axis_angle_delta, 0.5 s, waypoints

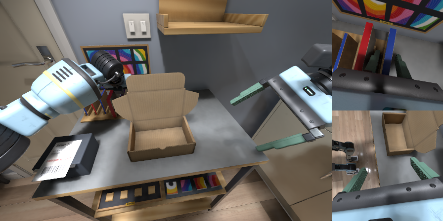R 401 -234 997, 24 59 -77, 95 2 31, 110. L 767 110 898, 61 -1 -79, -2 -100 -1, 38. Base. Camera 235 -13 1195, 76 -12 -64, -15 -99 0

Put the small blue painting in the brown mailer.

right position: 0.0 0.0 0.1; rotation: 0.67 0.53 -0.51 0.6
left position: 0.2 -0.1 -0.3; rotation: 0.10 -0.43 -0.90 0.5; gripper: 3.2
base: 0.0 0.0 0.0
